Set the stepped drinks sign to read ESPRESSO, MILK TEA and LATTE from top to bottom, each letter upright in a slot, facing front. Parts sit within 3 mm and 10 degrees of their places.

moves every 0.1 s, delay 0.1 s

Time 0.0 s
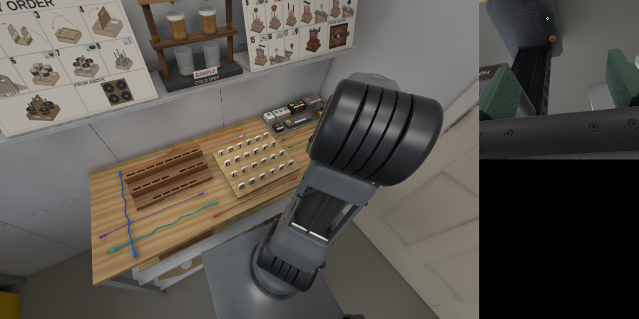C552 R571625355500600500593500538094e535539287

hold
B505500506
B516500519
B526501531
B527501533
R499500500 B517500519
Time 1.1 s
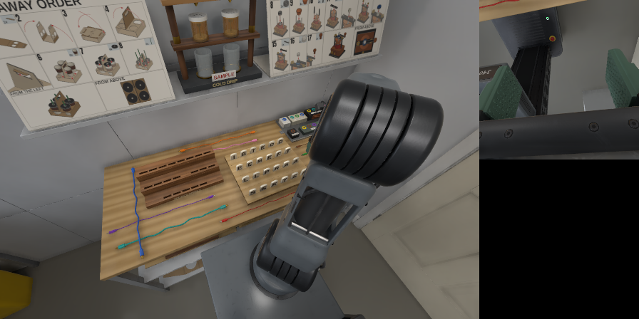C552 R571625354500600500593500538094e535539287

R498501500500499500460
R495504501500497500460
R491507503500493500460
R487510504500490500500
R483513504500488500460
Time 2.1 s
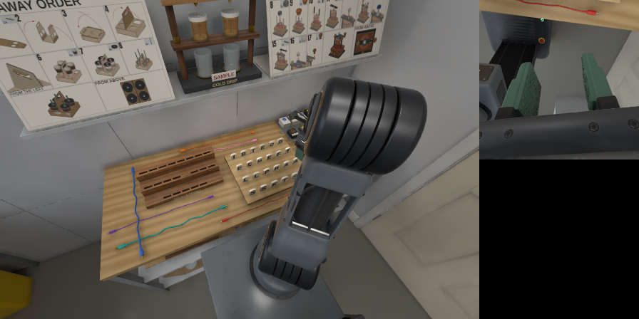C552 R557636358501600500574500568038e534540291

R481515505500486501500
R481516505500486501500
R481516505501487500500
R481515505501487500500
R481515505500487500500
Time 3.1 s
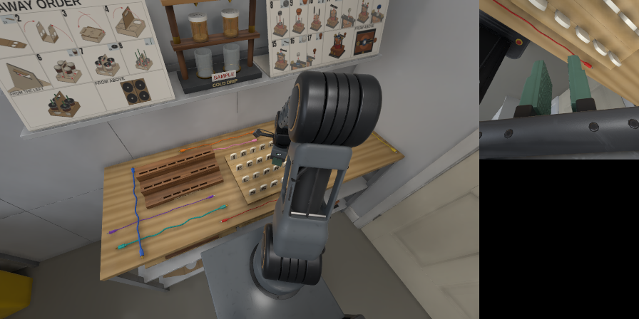C552 R537653363500600500533500594021e531543303

R482517505500488500500
R483517504501487500500
R483517504501488500500
R483517504500488500500
R482517505500488500500
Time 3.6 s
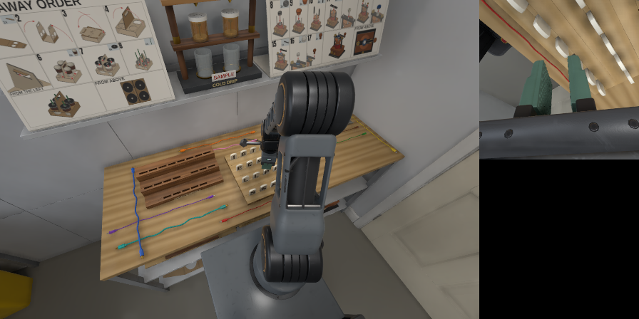C552 R527662366500600500510500600021e528547311

R483517505500488500500
R483518504500488501500
R483518504500488501500
R483518504500488500500
R483517504500488500500
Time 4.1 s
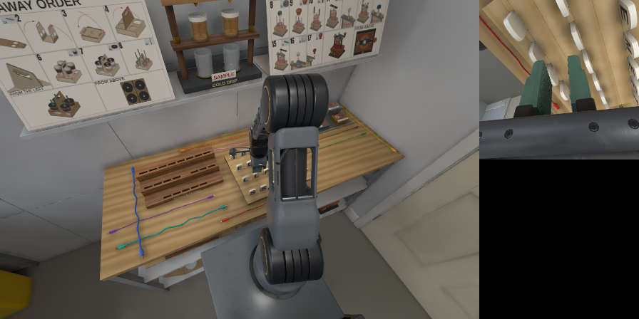C552 R517673368500600500484500599021e522554321

R483517505501488500500
R484518504500488500500
R485516504500489500500
R487513503500491500500
R491509502500494501500
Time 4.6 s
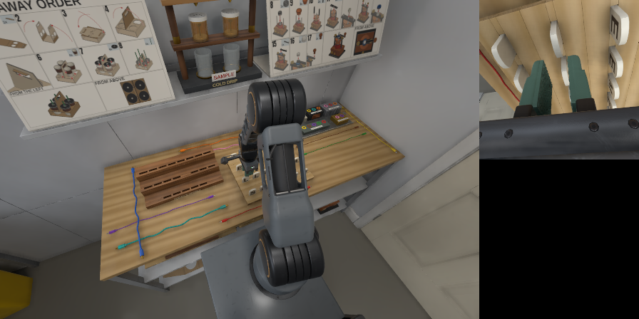C552 R509681370500600500465500594021e518559326

R495506502500496501500
R498503501
R499500500
hold
hold
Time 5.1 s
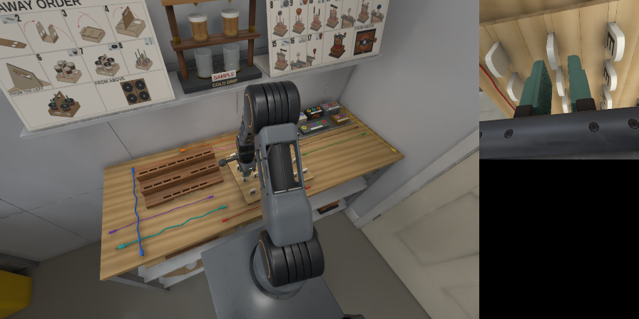C552 R507683371500600500460500592021e516561328

R502505497
R503510495
R503517495
R502523497
R501522499
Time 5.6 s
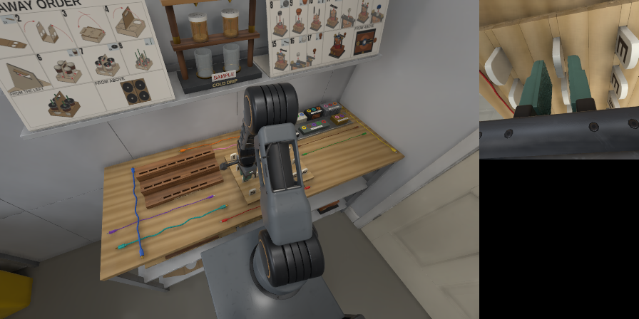C552 R508689369500600500460500592021e516563330

R500517500
R500509500
R500503500
hold
hold
R500500500501501500479
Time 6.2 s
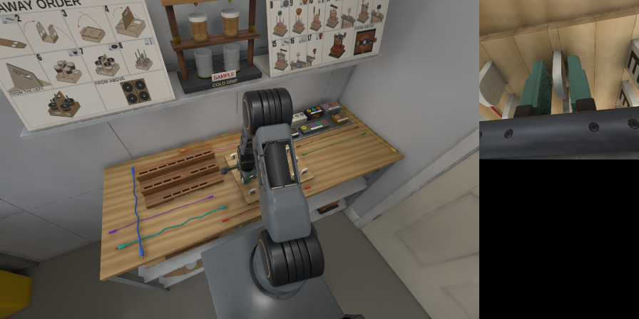C552 R508695369500600500460500592021e515569335

hold
R500500500500500500500
hold
hold
hold
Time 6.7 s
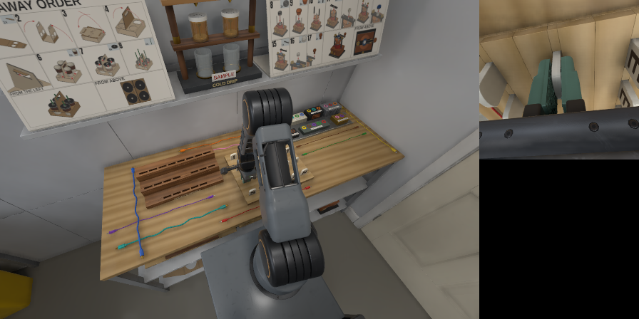C552 R508695369500600500461500592008e515569335

hold
hold
R500496500
R500490500
R499482500
R496477499
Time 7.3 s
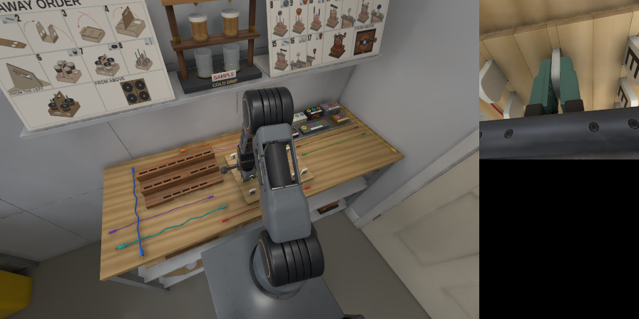C552 R508693369500600500461500592007e515567333

R486475496
R476476494
R464481491
R454487488
R449490487
